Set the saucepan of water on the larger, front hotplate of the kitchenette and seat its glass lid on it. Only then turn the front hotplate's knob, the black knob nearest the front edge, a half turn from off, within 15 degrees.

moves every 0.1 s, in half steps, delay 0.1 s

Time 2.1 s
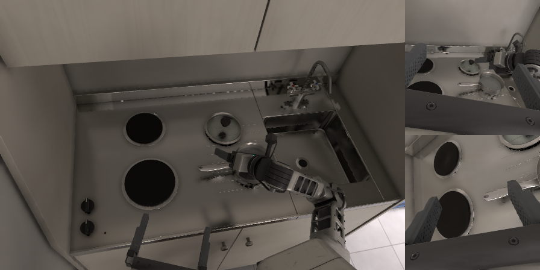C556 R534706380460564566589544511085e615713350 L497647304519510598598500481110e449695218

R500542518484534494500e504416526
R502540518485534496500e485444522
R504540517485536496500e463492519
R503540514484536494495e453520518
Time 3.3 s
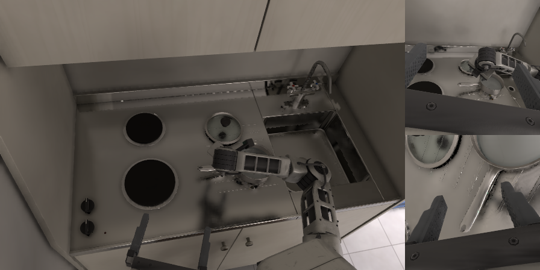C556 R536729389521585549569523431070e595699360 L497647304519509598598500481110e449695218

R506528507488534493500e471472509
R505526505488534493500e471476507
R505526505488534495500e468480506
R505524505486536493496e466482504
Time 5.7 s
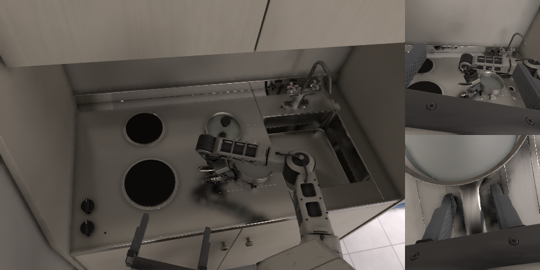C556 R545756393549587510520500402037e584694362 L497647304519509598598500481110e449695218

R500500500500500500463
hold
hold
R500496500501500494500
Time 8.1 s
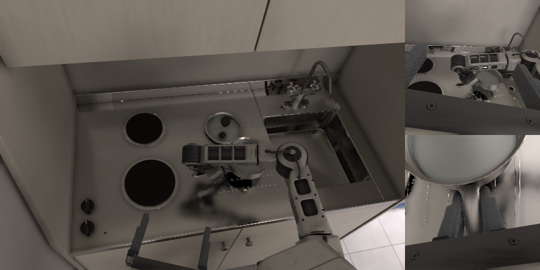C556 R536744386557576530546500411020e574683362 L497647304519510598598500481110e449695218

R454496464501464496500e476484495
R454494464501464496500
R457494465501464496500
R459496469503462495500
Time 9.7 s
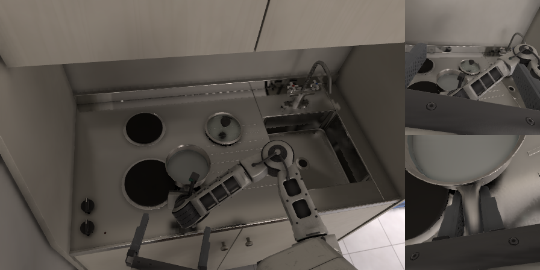C556 R502744363498576565600498505020e563678360 L496648304519510598598500481110e449696218

R467494490504464501500
R467494492504464501500
R466494494504464499500
R466494494504464501500
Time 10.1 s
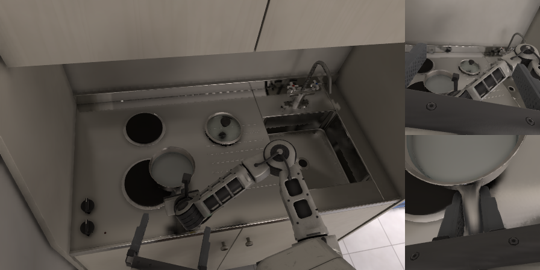C556 R494744361480576561594498533020e565678360 L497648304519510598598500481110e449695218

R466494496504464501500
R468494495502466501500
R468496495502468501500
R474510496505474503500
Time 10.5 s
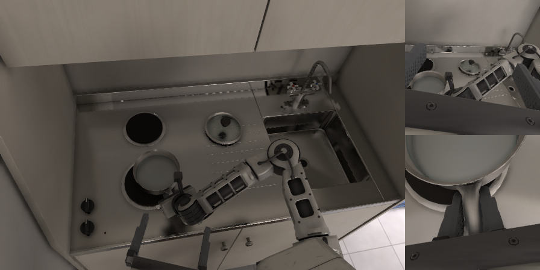C556 R487744360465577553582498557020e568678361 L497648304519510598598500481110e449696218

R483524496505482503500
R493528498502490501500
R498522499
R500512500
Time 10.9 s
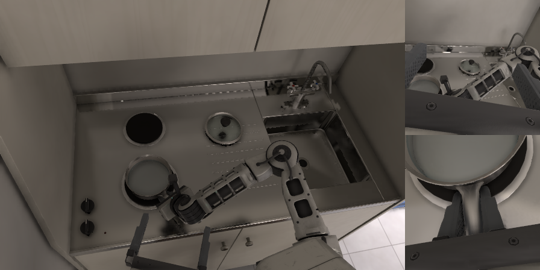C556 R485750360460577550576497565020e567681361 L496648304519510598598500481110e449696218

R501502498503500505500
hold
R502498500
R500502500500500500528
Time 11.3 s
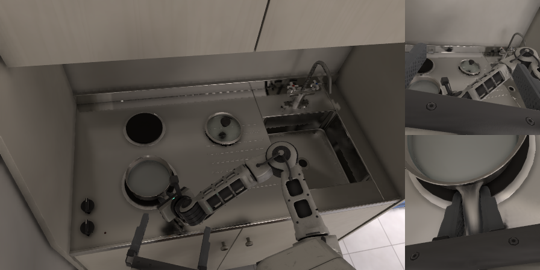C556 R485751360459576550576499565020e568682361 L497648304519510598598500481110e449696218

hold
hold
hold
R502498500
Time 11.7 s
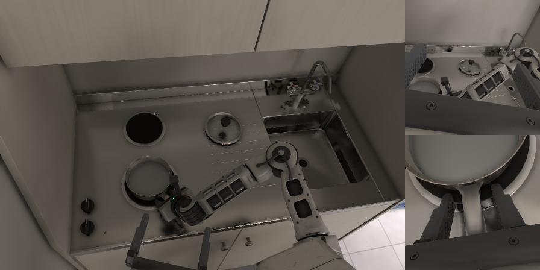C556 R485751360458576550576499565048e568682361 L497648304519510598598500481110e449696218

R503480497
R507458494
R513430495e523462501
R523416501498502500503
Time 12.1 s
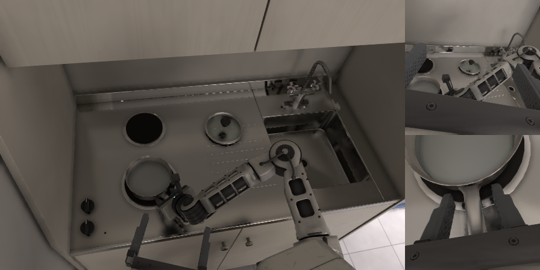C556 R486745359458576550576499565048e569680361 L497648304519509598598500481110e449696218

R540428529498508499500
R556454561495512497503
R563472581495514497500
R566482587496514499503e575504496
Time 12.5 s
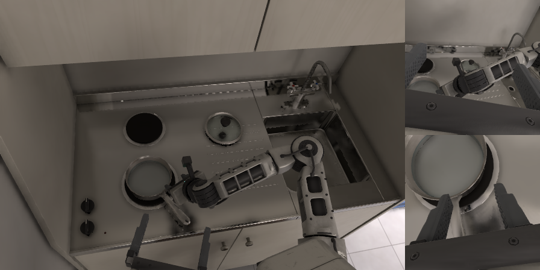C556 R497731370463578551581500559054e586675362 L497648304519510598598500481110e449696218

R566486587495514497500
R566488587495516497500
R567488589495516497500
R567486589495516497505
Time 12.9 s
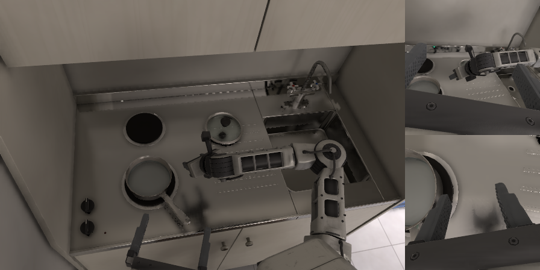C556 R510728387469580552586500551057e597676361 L497648304519509598598500481110e449695218

R566486587495516497500
R566486587496516499503
R566486587496514499500
R566488587495514497503
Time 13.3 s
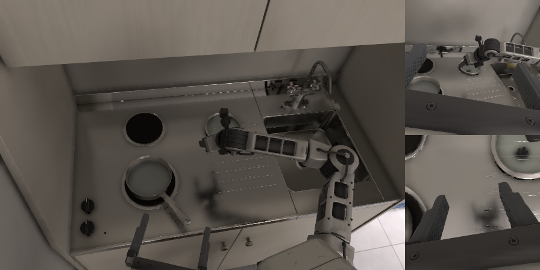C556 R526725408477583551592501539065e608680358 L497648304519509598598500481110e449695218

R566488587495516497500
R564492587497516497500e496494501
R553512582497512497500e490494502
R539534569498510499500e481496507
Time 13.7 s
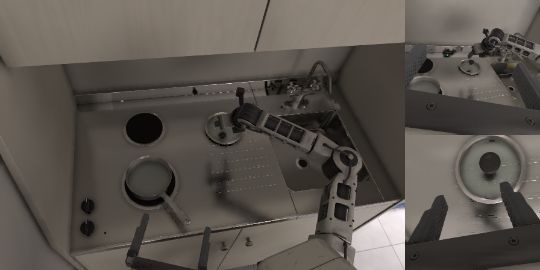C556 R540724427484585550596500529068e607679358 L497647304519509598598500481110e449695218

R521546546
R506540523500502500503
R500524508
R499508502
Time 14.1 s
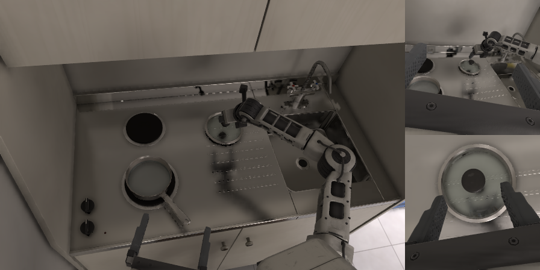C556 R543732434486586550596500527071e605680359 L497647304519510598598500481110e449695218

hold
hold
hold
hold
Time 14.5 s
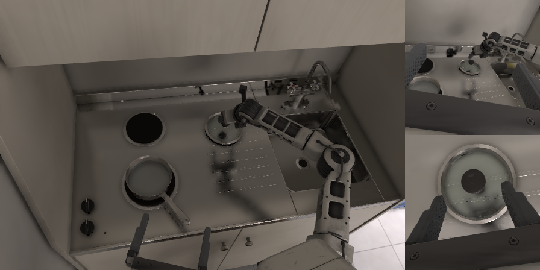C556 R542732434486585550596500527071e604680359 L497647304519509598598500481110e449695218

R498518509500500500497
R496538517500500500493
R492556527
R491562531502500500496
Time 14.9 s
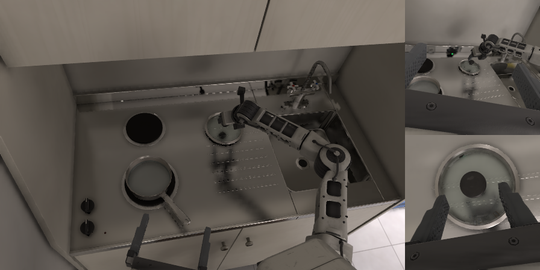C556 R542740437486586550596500527064e600681360 L497647304519510598598500481110e449695218

R492554527
R496538519
R498518511
hold
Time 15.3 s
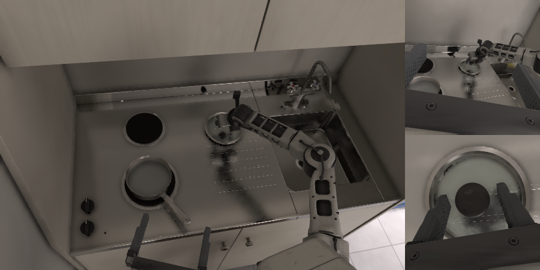C556 R541748442487585550596499527060e595683362 L497648304519510598598500481110e449695218

hold
R500498500500500500460
R500500500500500500460
R500500500500500500460
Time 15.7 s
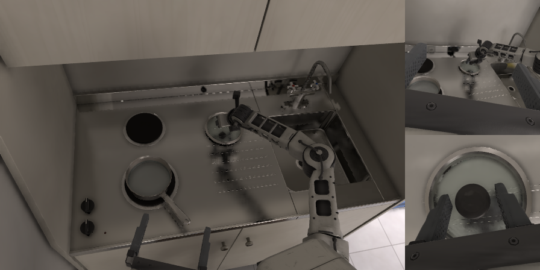C556 R540748442486585551596500527040e594683362 L497647304519509598598500481110e449695218

R500500500500500500490
R500496498500500500490
R497480497500500500490
R490458492
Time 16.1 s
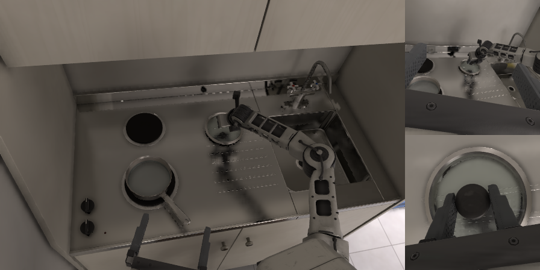C556 R540747442487585550596499527040e595683362 L497648304519510598598500481110e449695218

R474436478500496502500
R458424463500490500500
R442432448500486500500
R429446435500482500500e496478499
